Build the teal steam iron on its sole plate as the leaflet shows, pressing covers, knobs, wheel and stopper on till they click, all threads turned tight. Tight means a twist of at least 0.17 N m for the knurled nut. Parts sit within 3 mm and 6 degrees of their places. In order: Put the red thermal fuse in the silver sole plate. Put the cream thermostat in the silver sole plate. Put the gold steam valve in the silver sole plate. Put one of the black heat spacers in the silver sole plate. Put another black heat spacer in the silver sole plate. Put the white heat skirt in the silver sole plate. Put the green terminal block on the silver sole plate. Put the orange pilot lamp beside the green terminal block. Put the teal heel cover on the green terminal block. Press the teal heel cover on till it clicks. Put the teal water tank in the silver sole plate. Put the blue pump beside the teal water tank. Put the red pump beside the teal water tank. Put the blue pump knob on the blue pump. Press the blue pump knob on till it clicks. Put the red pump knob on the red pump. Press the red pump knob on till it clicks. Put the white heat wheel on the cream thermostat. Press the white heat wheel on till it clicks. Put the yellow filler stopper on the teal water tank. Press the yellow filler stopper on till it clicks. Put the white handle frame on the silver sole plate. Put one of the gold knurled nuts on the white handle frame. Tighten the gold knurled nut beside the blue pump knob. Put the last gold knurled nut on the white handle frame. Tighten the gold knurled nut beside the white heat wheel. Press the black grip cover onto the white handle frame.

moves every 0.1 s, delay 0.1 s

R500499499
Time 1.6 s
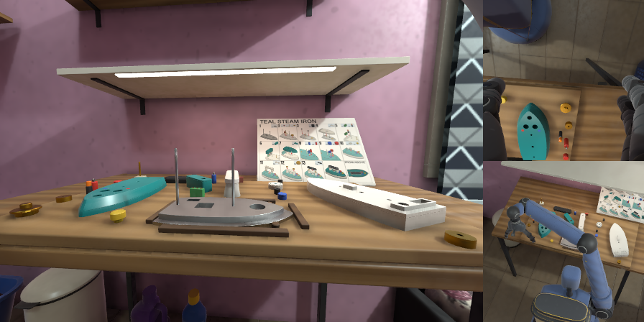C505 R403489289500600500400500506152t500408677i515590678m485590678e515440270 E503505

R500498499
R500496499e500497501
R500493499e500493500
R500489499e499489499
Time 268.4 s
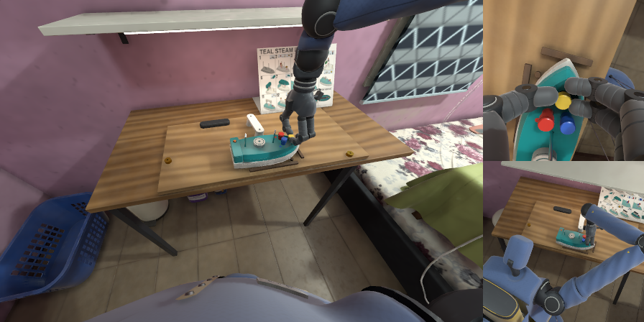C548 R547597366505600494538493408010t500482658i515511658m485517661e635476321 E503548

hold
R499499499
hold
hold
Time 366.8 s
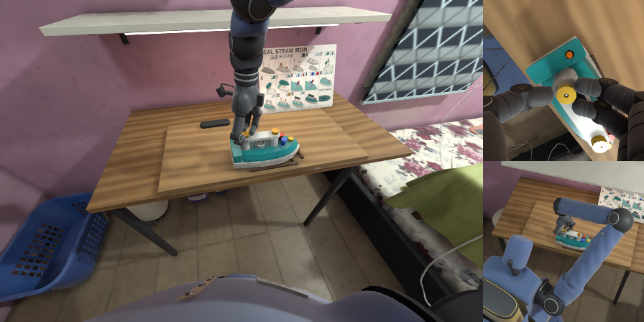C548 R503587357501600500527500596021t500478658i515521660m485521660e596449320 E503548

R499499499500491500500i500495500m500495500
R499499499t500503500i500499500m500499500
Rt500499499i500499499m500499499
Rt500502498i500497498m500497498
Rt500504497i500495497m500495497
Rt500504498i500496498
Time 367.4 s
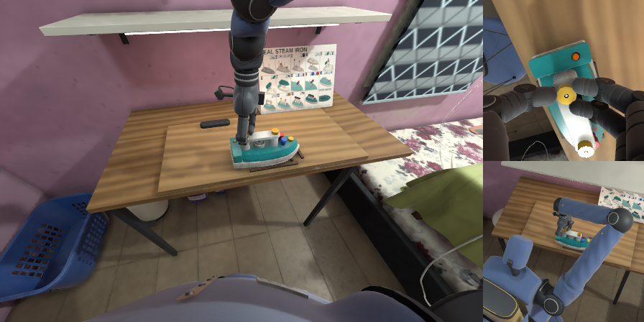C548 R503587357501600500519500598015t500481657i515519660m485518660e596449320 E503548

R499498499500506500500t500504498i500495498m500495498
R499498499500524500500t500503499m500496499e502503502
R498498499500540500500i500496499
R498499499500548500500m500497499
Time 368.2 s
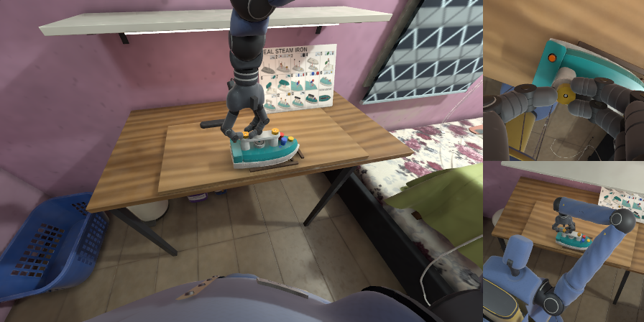C548 R503587357501600500594500534013t500481658i515517660m485517660e599454324 E503548

R499499500500550499500
R499499500500550499500
R500499500500550500500e507511506
R500499500501549500500
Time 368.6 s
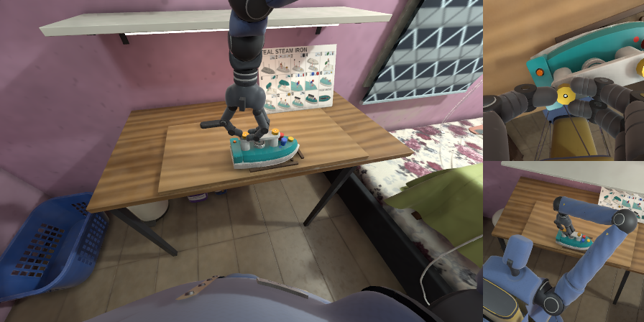C548 R503587357501600499593499462013t500481658i515517660m485516660e601457327 E503548

R500499500501549500500
R500499500500548500500e506509507
R500499500500548500500
R500499499500548500500e505508505
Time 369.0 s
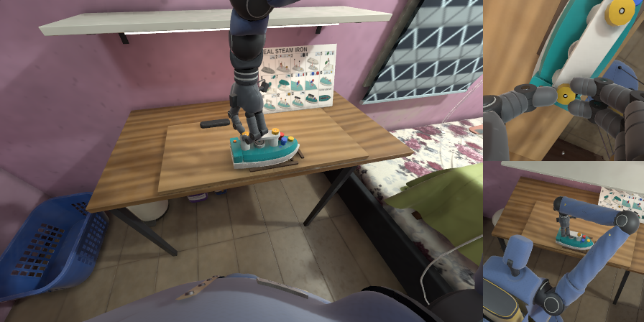C548 R503587358501600500546499411013t500481658i515517660m485517660e602461330 E503548

R500499499500549500500
R500499499500549500500
R500498499500549500500e506509505
R500499499500548500500
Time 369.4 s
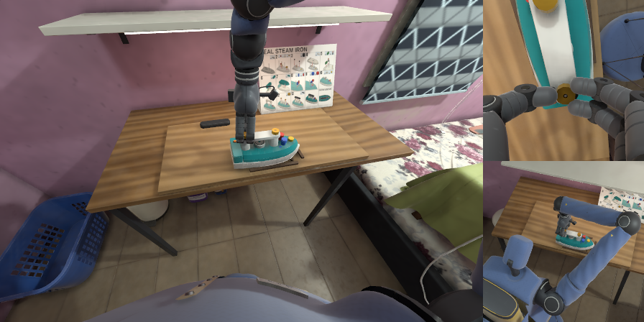C548 R504587358501600500476500403013t500481658i515517660m485517660e604464332 E503548

R500499498501548500500e504508505
R500499498500549500500
R500499498500549500500e503508505
R499498499500548500500
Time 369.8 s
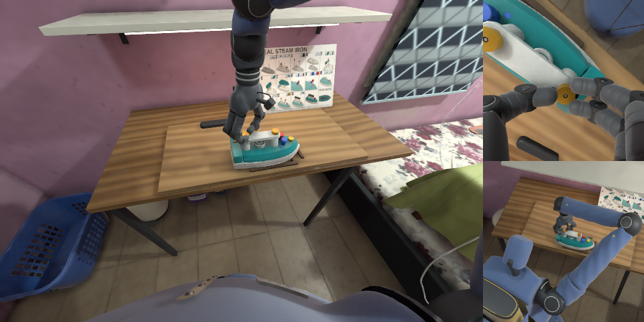C548 R504587357501600500424500436013t500481658i515517660m485517660e606467334 E503548

R499498498500548500500e503508505
R499499498500549500500t500505498i500495498
R499499498500549500500e503508504
R499498498500548500500
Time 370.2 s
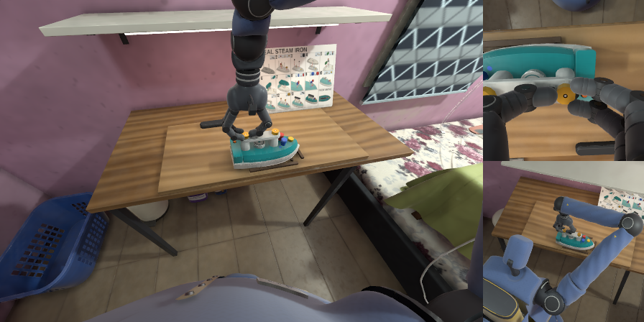C548 R504587357501600500400501501013t500481658i515517660m485516660e607470336 E503548

R499498499500549500500e502508504
R498499499500548500500
R498499499500549500500t500503499i500497498m500497499e502507505
R498499498500548500500t500501500i500499500m500499500
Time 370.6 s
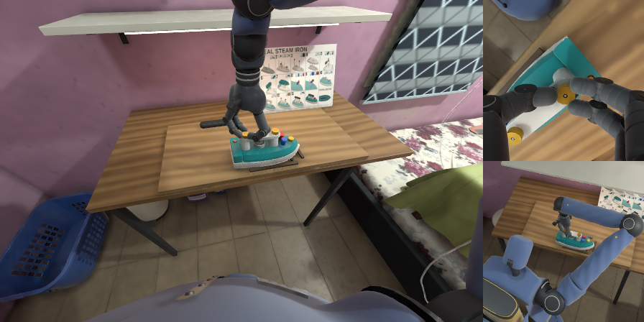C548 R504587357501600500425500566013t500481658i515517660m485516660e608473337 E503548

R498499498500544500500t500499500i500502500m500502500
R499499499500527500500t500497500i500503500m500503500
R499499499500510500500t500496500i500505500m500504500
Rt500496500m500504500
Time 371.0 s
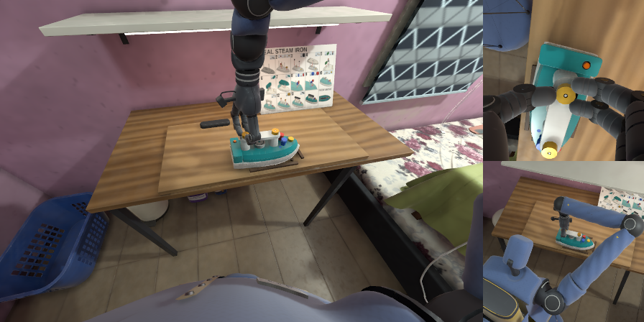C548 R504587357501600500466500594017t500479658i515519660m485519660e608476339 E503548

Ri500503500m500504500
hold
R499499499500495499500m500501500e500498498
R499499500500478499500
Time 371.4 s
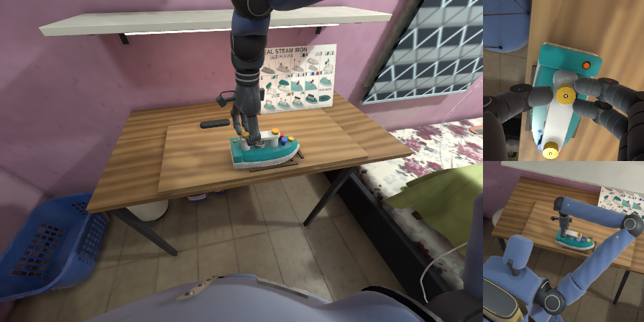C548 R504587357501600500464500593024t500476658i515523660m485523660e608475339 E503548

R499499500500461500500e500495496
R500499499500453500500
R500499499500452500500
R500499500500452500500e500494496
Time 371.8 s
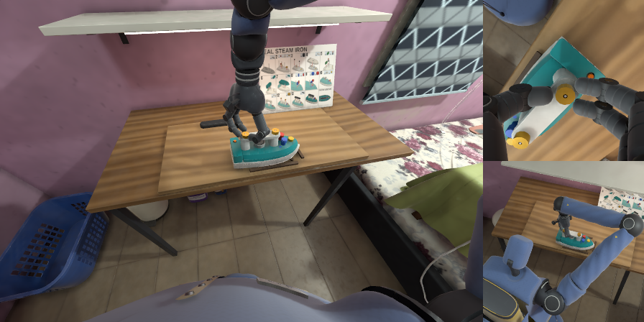C548 R504587357501600500422501562025t500476658i515523660m485523660e608473338 E503548

R499499500500452500500
R499498499500452500500
R499499500500452500500e499494495
R499499501500452500500
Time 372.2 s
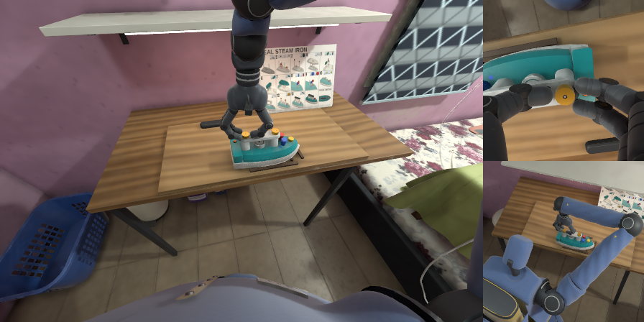C548 R504587357501600500400501496025t500476658i515523660m485523660e607471336 E503548

R498499500501452499500
R498499499501452500500e497494496
R499499499500452500500
R499499499500450500500e498493495
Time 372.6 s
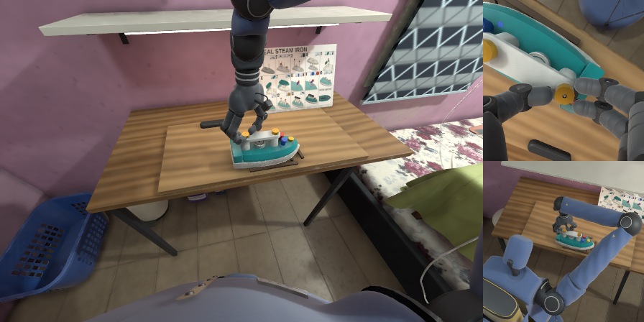C548 R504587357501600500427500432025t500476658i515523660m485523660e606468334 E503548

R498499500500450500500
R498498500500450499500
R498499499500450500500e496493495
R498499499500449500500
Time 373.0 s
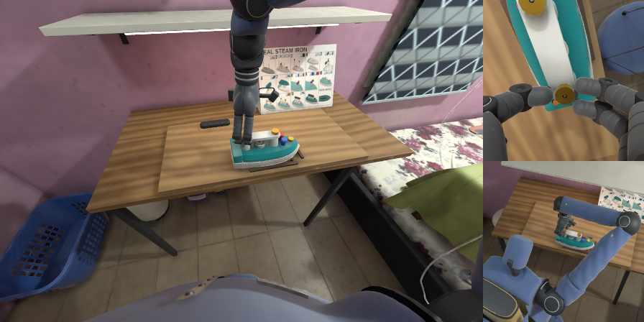C548 R503587358501600499500499400025t500476658i515523660m485523660e603463331 E503548

R498499498501450500500
R498499498501450500500e497493494
R498499499500449500500
R498499499500450500500e496492494
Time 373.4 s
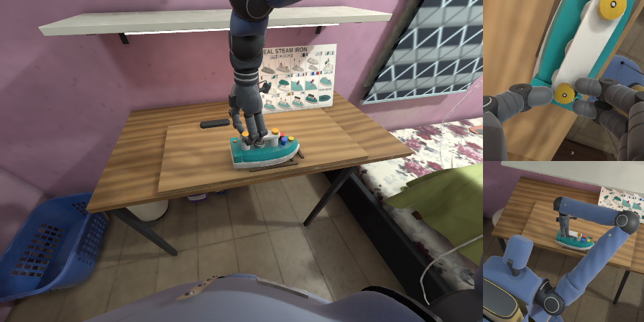C548 R503587357501600500560500420025t500476658i515523660m485523660e602460329 E503548

R498499498500450500500
R499499498500450500500
R499499498500450500500e497493494
R499499499500450500500
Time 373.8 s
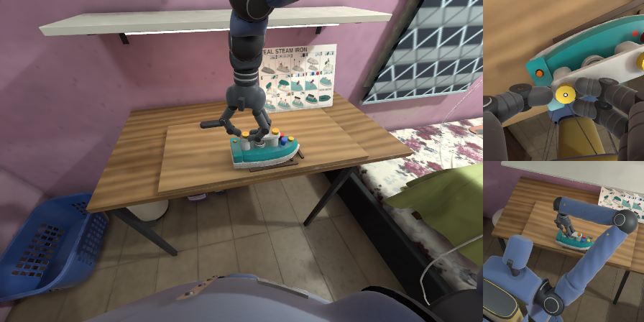C548 R503587357501600500600499491025t500476658i515523660m485523660e600456326 E503548

R499499498500449500500
R500499498500449500500e497492493
R500499498500450500500
R499499498500450500500
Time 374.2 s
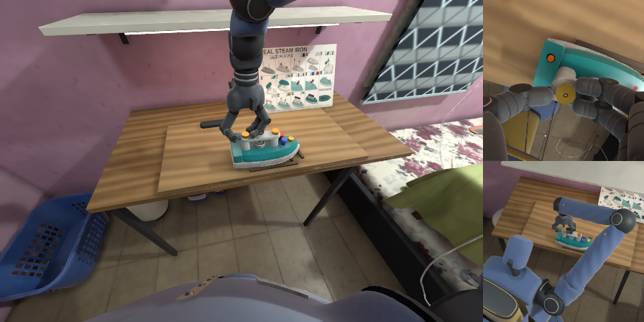C548 R503587357501600500585499553025t500476658i515523660m485523660e598453324 E503548

R499499499500450500500t500501500i500499500m500499500e496493493
R500499499500450500500
R500499499500450500500
R500499499500459500500t500505500i500495500m500495500e497494495
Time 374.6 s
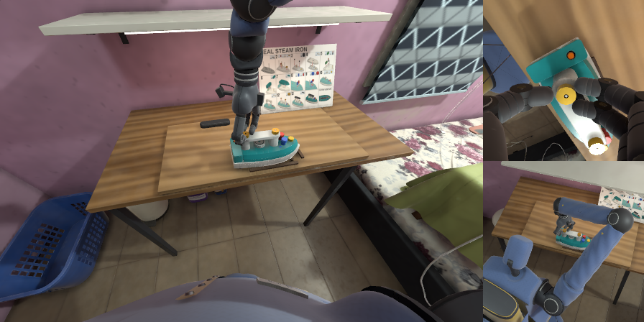C548 R504587357501600500519500598023t500477658i515522660m485522660e596449320 E503548

R499499499500478500500
Ri500495500m500495500
Rt500499500i500499500m500499500
R499499499500500500500t500502498i500497498m500496498
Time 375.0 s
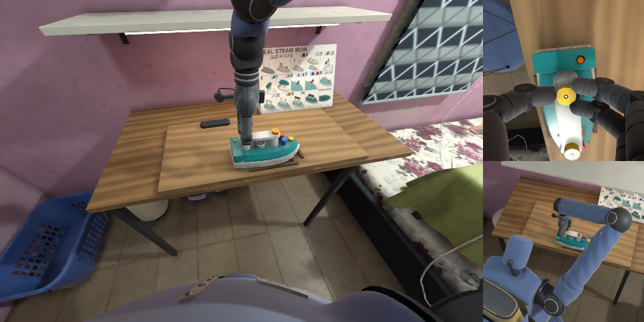C548 R504587357501600500499500600017t500479659i515518660m485519661e595447319 E503548

Rt500506496i500494497m500494497
R499499498500509500500t500508495i500493496m500492496
R498499498500528500500t500507496i500494497
R498499499500543500500t500508496i500493497m500491496e505508507
R498499500500549500500t500508497
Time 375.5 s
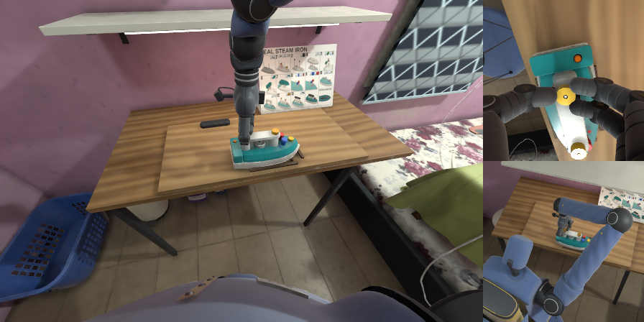C548 R503587357501600500525500597014t500481657i515517659m485519660e596449321 E503548

R498498499500549500500m500491496
R499499500500549500500m500490496e507510508
R499499500500549500500
R499499500500549500500
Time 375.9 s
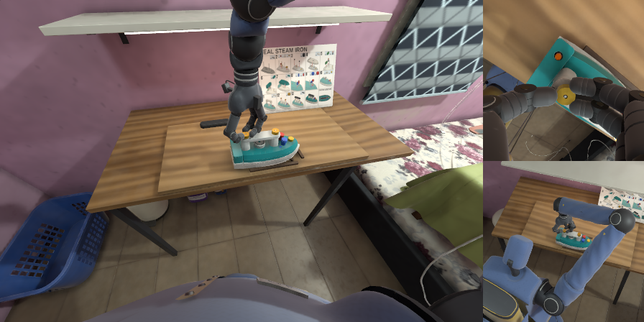C548 R503587357501600500577500564014t500481658i515516660m485518660e597452323 E503548

R499499500500549500500e506510508
R499499500501549500500
R499499500501549500500
R499499500500549500500e506510507
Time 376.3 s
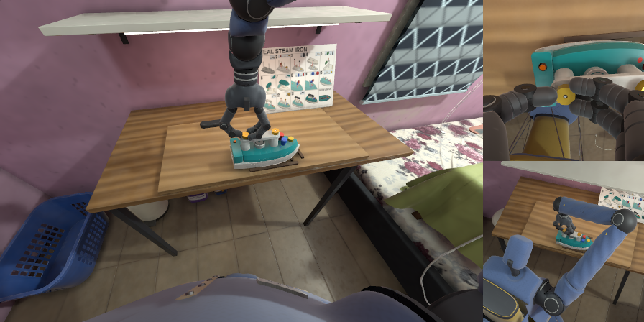C548 R503587357501600500600499497014t500481658i515516660m485518660e599456326 E503548

R499499500500549500500
R499499500500549500500e505509506
R499499500500549500500
R499499500501549500500e506509506
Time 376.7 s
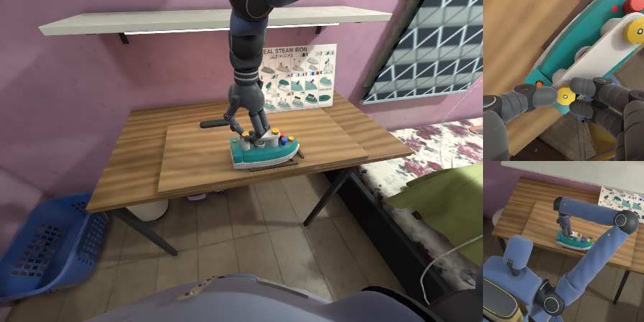C548 R503587358501600499567499426014t500481658i515516660m485518661e602460329 E503548

R499499500501549500500
R500499499500549500500e506509506
R500499499500549500500
R500499499500549500500e505508505
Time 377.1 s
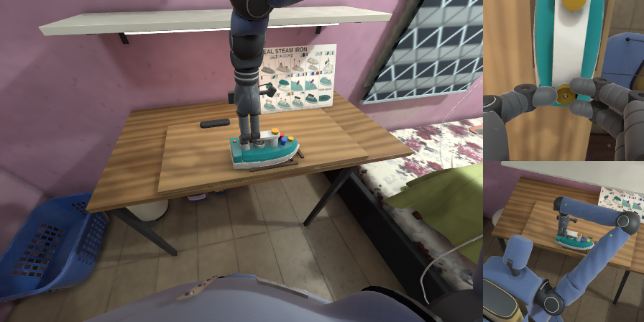C548 R503587358501600500502499400014t500481658i515516660m485518661e604464332 E503548

R500499499500549500500
R499499499501549500500
R499499499500549499500e503508505
R499499499500549499500
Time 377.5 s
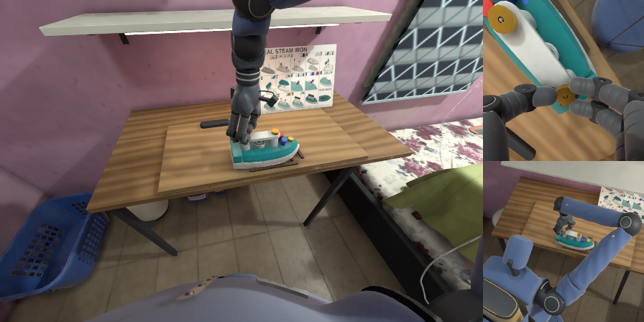C548 R504587357500600500442500418014t500481658i515516660m485518661e606467333 E503548

R499499499500543500500
R499499500500525500500
R499499500
Ri500495497m500489494
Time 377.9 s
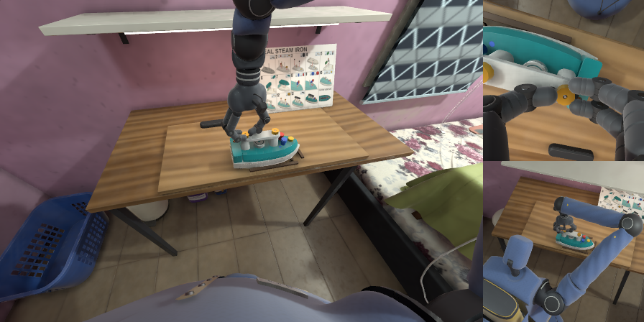C548 R504587357500600500407500463013t500481658i515515660m485519661e607470335 E503548

hold
R499499499500506499500t500512494i500493496m500487493e500498499
R499499499500524499500t500518490i500488493m500481490
R499499498501540500500t500519488i500487492m500480488
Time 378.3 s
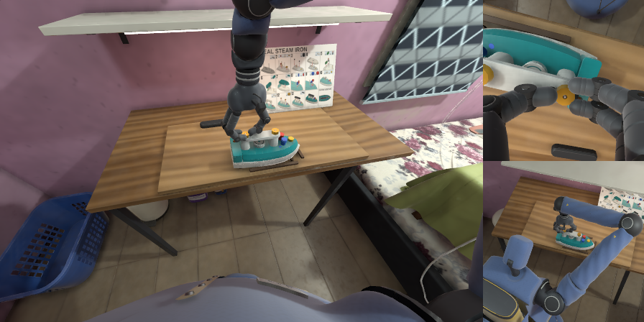C548 R504587357501600500406500466013t500481658i515515660m485519661e606469335 E503548

R499499498500546500500t500520488i500486492m500479488e504508505
R499499499500548500500
R499499499500548500500m500478487e502507504
R499499498500548500500i500487493
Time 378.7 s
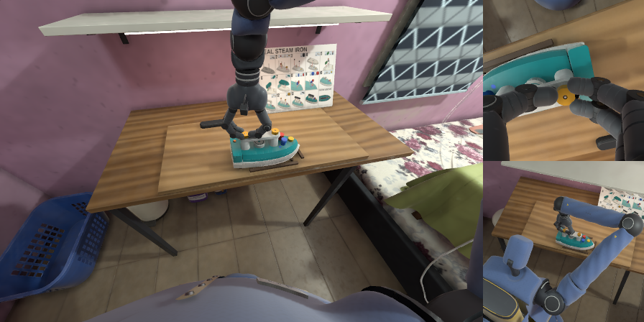C548 R504587357501600500407501535012t500482658i515513659m485519661e607472337 E503548

R500499498500548500500e503508504
R500499499500543500500
R500499499499526500500i500491495m500476486
hold
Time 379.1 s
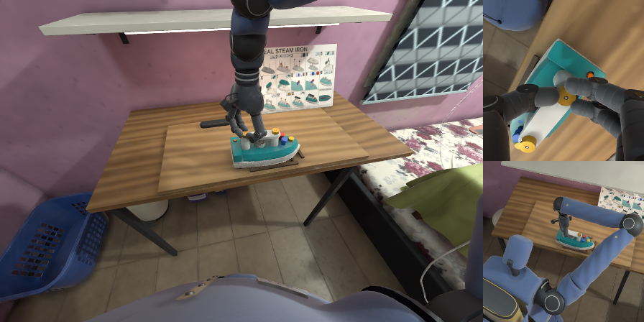C548 R503587357501600501445500584009t500484658i515511658m485520661e608474338 E503548

hold
R501499499500500500500t500516490i500492496m500478488
Rt500508496i500496498m500489495
Rt500499500i500500501m500500501
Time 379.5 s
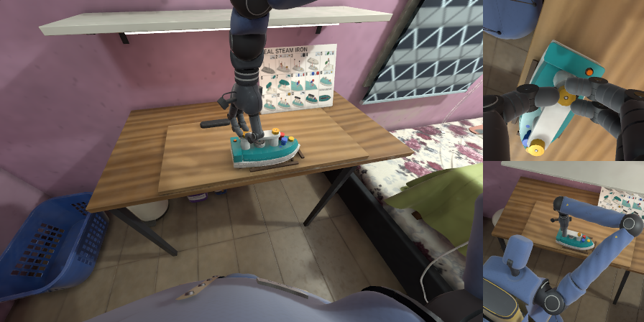C548 R503586357501600500448500585010t500484658i515511658m485520661e608475338 E503548

Rt500498500i500501500m500502500
R501500499t500497500i500502500m500503500
Rt500496500i500504499m500504499
Rt500493500i500511500m500507499
